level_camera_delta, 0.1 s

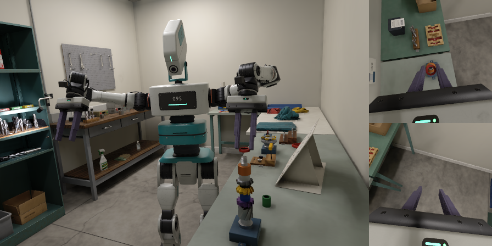R -489 204 933, -14 88 -45, -96 0 29, 56. L 178 231 757, -18 90 -40, -91 0 41, 35. Base. Camera 1325, -1 19 98, 100 7 0

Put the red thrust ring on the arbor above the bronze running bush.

R500500500 L494511489499500500465 B500500500
